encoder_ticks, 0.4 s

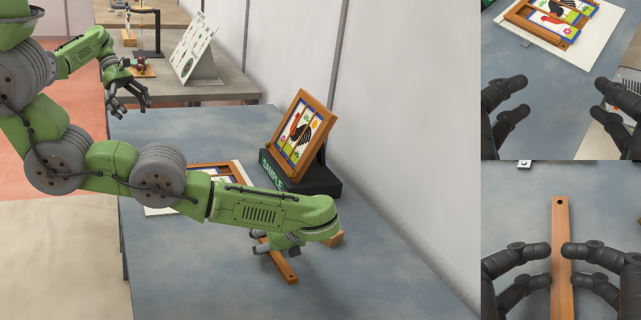R joints 30 26 44 12 83 -120 22, 585 -295 824, 13 69 -71, 98 -19 0, 8, tips 18 -16 129, 18 8 127, -18 17 131, -18 -17 131. L joints 40 1 86 11 106 -151 50, 494 336 945, 18 -68 -71, -97 -26 0, 70, tips 18 43 145, 18 -43 145, -18 -43 145, -18 42 146. Torso joints 669. Base. Camera -26 -1060 1510, 50 75 -44, 85 -53 7
2390,2345,2550,2182,2997,678,2297,8,18,-16,129,18,8,127,-18,17,131,-18,-17,131,2506,2061,3032,2169,3259,335,2614,70,18,43,145,18,-43,145,-18,-43,145,-18,42,146,669,0,0,2048

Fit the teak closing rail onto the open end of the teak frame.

2390,2325,2579,2215,3030,631,2354,6,18,-15,128,18,7,127,-18,5,126,-18,-6,126,2506,2066,3050,2146,3259,336,2613,70,18,43,146,18,-43,145,-18,-43,145,-18,42,146,663,0,0,2048
